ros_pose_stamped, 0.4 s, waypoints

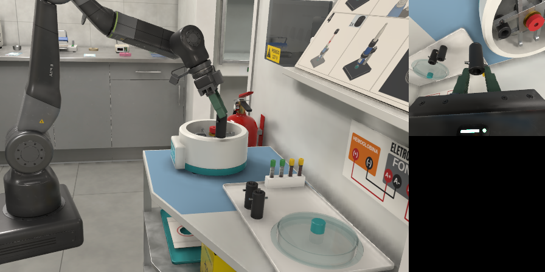R 573 -150 220, 39 -30 -87, 59 80 -1, 29. Base. Camera -16 -1128 532, 45 83 -32, 88 -46 5
pose: {position: {x: 0.5728, y: -0.1499, z: 0.2198}, orientation: {x: 0.301, y: 0.919, z: -0.085, w: 0.240}}
gripper: {position: 0.0294}
base: {forward: 0.0000, left: 0.0000, turn_left: 0.000}

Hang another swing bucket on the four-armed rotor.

pose: {position: {x: 0.5662, y: -0.0530, z: 0.2324}, orientation: {x: 0.059, y: 0.966, z: -0.017, w: 0.250}}
gripper: {position: 0.0213}
